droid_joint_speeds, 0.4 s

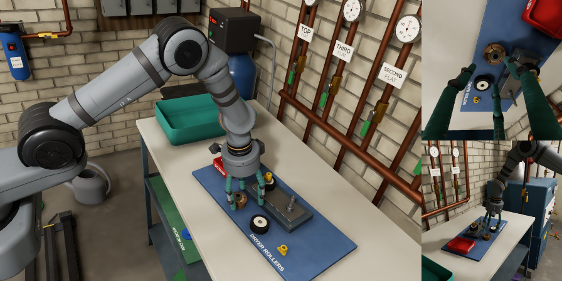R joints -15 12 52 98 -8 20 17, 670 62 919, 22 0 -98, 27 96 6, 78. Torso joints 867. Base. Camera 280 -504 1602, 34 74 -58, 92 -38 7

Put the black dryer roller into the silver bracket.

[0.31, -0.06, 0.02, -0.14, 0.13, 0.17, -0.46, 0.39, 0.000, 0.000, 0.000, 0.000]
